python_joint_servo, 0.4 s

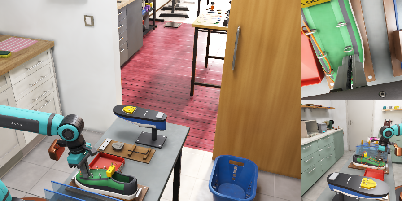R joints -27 -24 123 -3 71 -163, 412 162 937, 18 3 -98, 18 -98 0, 5. Camera 1139 -560 1851, -44 75 -50, 86 50 0
arm.servo_j([-0.463, -0.422, 2.154, -0.057, 1.234, -2.849])
arm.gripper.move(0.005)

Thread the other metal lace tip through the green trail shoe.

arm.servo_j([-0.536, -0.555, 2.271, -0.232, 0.909, -2.695])
arm.gripper.move(0.000)
